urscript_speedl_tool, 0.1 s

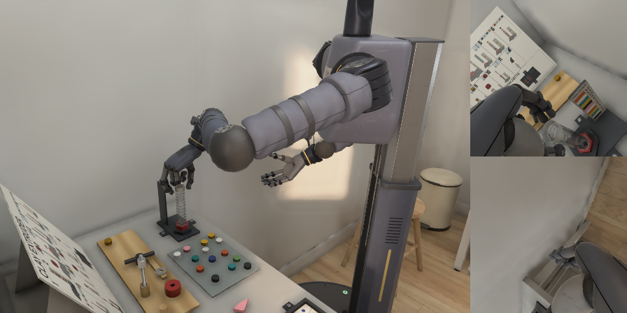R 125 543 1222, -97 -11 -23, -17 95 26, 96, tips 15 -12 123, 21 106 124, 4 106 125, -13 107 122, -28 104 102. L -164 479 930, 0 100 0, 91 0 42, 39, tips 15 -20 125, 24 -73 125, 7 -73 126, -10 -40 66, -22 -39 59. Base. Camera 638, 0 38 93, 100 0 0

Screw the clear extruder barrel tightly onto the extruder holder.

speedl(in_tool([0.000, 0.000, 0.000, 0.00, 0.00, 0.00]), a=5) # right
rq_move(0) # right
set_thumb([0.000, 0.000, 0.000]) # right
set_index([0.000, 0.000, 0.000]) # right
set_middle([0.000, 0.000, 0.000]) # right
set_ring([0.000, 0.000, 0.000]) # right
set_little([0.000, 0.000, 0.000]) # right
speedl(in_tool([0.000, 0.000, 0.000, 0.00, 0.00, 0.00]), a=5) # left
rq_move(168) # left
set_thumb([-0.001, -0.060, 0.000]) # left
set_index([0.000, 0.034, 0.001]) # left
set_middle([0.000, 0.060, 0.000]) # left
set_ring([0.000, 0.000, 0.000]) # left
set_little([0.000, 0.000, 0.000]) # left
set_base([0.000, 0.000, 0.00])
